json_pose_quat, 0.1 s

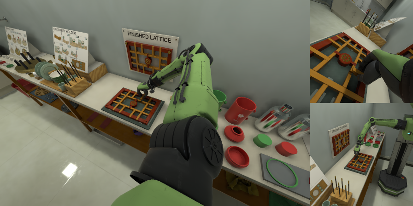R 420 -582 60, 8 -2 -100, 100 -2 8, 7, tips 15 35 124, 23 57 125, 6 58 125, -10 36 63. Base. Head -65 48. Camera 83 -72 657, 28 -61 -74, -91 -42 0
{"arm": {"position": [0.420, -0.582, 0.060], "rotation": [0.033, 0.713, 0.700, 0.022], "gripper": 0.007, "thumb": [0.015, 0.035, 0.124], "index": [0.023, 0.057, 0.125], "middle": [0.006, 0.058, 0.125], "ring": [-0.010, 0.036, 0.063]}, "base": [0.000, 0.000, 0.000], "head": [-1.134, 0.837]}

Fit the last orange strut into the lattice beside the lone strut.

{"arm": {"position": [0.419, -0.582, 0.040], "gripper": 0.000, "thumb": [0.017, 0.053, 0.117], "index": [0.022, 0.048, 0.122], "middle": [0.005, 0.050, 0.121]}, "head": [-1.131, 0.838]}
